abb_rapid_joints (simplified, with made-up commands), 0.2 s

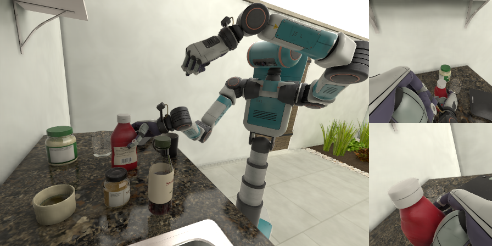R joints 43 13 -16 83 -37 -88 126, 696 -343 111, 82 -22 -53, -27 -96 0, 87, tips 15 -4 122, 21 98 121, 4 99 123, -13 99 120, -28 98 101. L joints 113 13 -87 67 113 -54 42, 586 -157 362, -27 -54 -80, -90 44 0, 0, tips 22 -45 80, 18 -50 119, 6 -37 88, -9 -31 78, -20 -32 71. Torso joints 421. Camera 1064 167 355, -80 -55 -26, -58 81 7
T_ROB_R: MoveAbsJ [43.4,12.7,-15.7,83.2,-37.2,-88.4,126.0], v10, fine, tool0;
T_ROB_R: g_MoveTo 87.0;
T_ROB_R: Set_thumb [15.0,-3.7,121.9];
T_ROB_R: Set_index [21.1,98.0,120.5];
T_ROB_R: Set_middle [3.9,98.6,123.3];
T_ROB_R: Set_ring [-12.8,99.2,119.6];
T_ROB_R: Set_little [-28.0,97.6,100.6];
T_ROB_L: MoveAbsJ [112.7,12.9,-87.4,67.3,113.2,-54.1,41.6], v10, fine, tool0;
T_ROB_L: g_MoveTo 0.0;
T_ROB_L: Set_thumb [21.6,-44.8,80.0];
T_ROB_L: Set_index [18.1,-50.1,119.4];
T_ROB_L: Set_middle [6.0,-37.1,87.8];
T_ROB_L: Set_ring [-8.6,-31.1,77.9];
T_ROB_L: Set_little [-19.6,-32.4,71.0];
Set_torso [420.7];

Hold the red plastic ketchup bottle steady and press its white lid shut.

T_ROB_R: MoveAbsJ [43.4,12.6,-15.8,83.2,-37.2,-88.4,125.9], v10, fine, tool0;
T_ROB_R: g_MoveTo 87.9;
T_ROB_R: Set_thumb [15.3,-3.7,122.1];
T_ROB_R: Set_index [20.6,98.7,120.6];
T_ROB_R: Set_middle [3.9,98.7,123.4];
T_ROB_R: Set_ring [-12.7,99.2,119.7];
T_ROB_R: Set_little [-28.0,97.9,100.9];
T_ROB_L: MoveAbsJ [112.7,12.9,-87.4,67.3,113.2,-54.0,41.7], v10, fine, tool0;
T_ROB_L: g_MoveTo 0.4;
T_ROB_L: Set_thumb [21.3,-45.1,80.0];
T_ROB_L: Set_index [18.1,-50.1,119.7];
T_ROB_L: Set_middle [5.8,-36.7,87.0];
T_ROB_L: Set_ring [-8.9,-31.8,78.1];
T_ROB_L: Set_little [-19.5,-32.5,71.0];
